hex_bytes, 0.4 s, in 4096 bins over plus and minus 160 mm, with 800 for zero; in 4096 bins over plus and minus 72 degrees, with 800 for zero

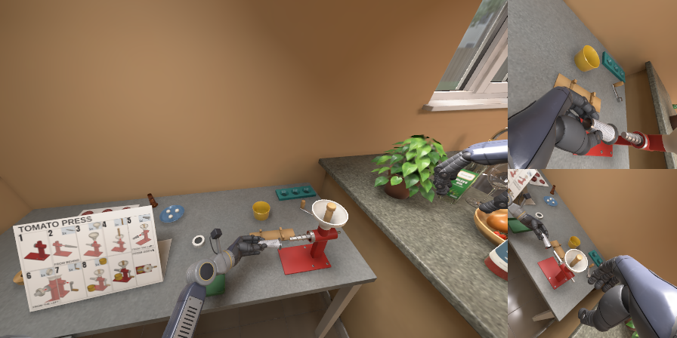R 399 217 241, 0 100 0, -56 0 83, 42, tips 15 18 124, 21 76 125, 4 75 126, -12 76 122, -28 78 109. L 31 574 381, 98 13 16, 20 -47 -86, 16, tips 15 -33 124, 21 -64 125, 4 -65 126, -13 -60 122, -28 -61 110. Base. Camera 723, 0 54 84, 100 0 0

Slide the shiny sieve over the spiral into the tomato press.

8008008008008008008F680080080080080080080080080080080080080080080084682F9687CF8997DAFB8800800800800800800800800800800800800800800800800800800
